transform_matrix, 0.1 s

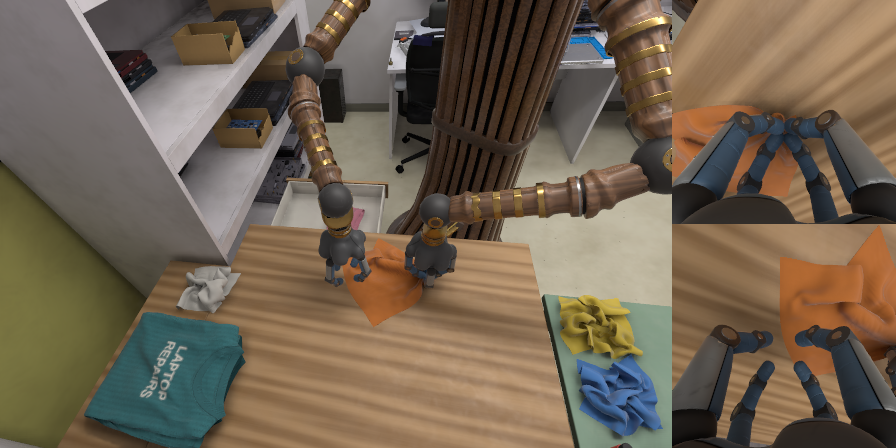R 685 86 867, 2 3 -100, -21 98 2, 51, tips 0 -35 179, 35 0 179, 0 35 179, -34 0 178. L 507 242 814, -1 0 -100, -64 77 0, 7, tips 0 14 174, 12 0 173, 1 -13 173, -13 0 174. Base. Camera 1010 542 1699, -38 -55 -74, -74 66 -11
right matrix: -0.978 -0.208 0.023 0.685 -0.207 0.978 0.028 0.086 -0.028 0.023 -0.999 0.867; gripper: 0.051; thumb: 0.000 -0.035 0.179; index: 0.035 0.000 0.179; middle: 0.000 0.035 0.179; ring: -0.034 0.000 0.178
left matrix: -0.765 -0.643 -0.007 0.507 -0.643 0.765 0.000 0.242 0.005 0.004 -1.000 0.814; gripper: 0.007; thumb: 0.000 0.014 0.174; index: 0.012 0.000 0.173; middle: 0.001 -0.013 0.173; ring: -0.013 0.000 0.174
base: 0.000 0.000 0.000

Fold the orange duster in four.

right matrix: -0.976 -0.216 0.023 0.683 -0.215 0.976 0.027 0.089 -0.028 0.022 -0.999 0.867
left matrix: -0.762 -0.647 -0.004 0.505 -0.647 0.762 -0.003 0.242 0.005 0.000 -1.000 0.814; gripper: 0.000; thumb: 0.000 -0.005 0.162; index: -0.015 0.000 0.153; middle: 0.000 0.014 0.153; ring: 0.014 0.000 0.153
